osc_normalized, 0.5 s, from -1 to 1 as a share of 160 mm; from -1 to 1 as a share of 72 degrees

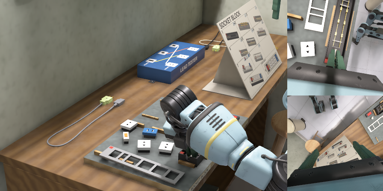R 427 60 324, 0 0 -100, 0 100 0, 110. L 258 567 43, 20 -38 -90, -88 -47 0, 5. Base. Camera -617 1253 733, 77 -47 -42, -52 -85 0

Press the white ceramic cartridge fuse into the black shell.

[0.000, 0.000, 0.000, 0.000, 0.000, 0.000, -1.00, 0.000, 0.000, 0.043, 0.002, 0.001, 0.000, 0.64, 0.000, 0.000, 0.000]
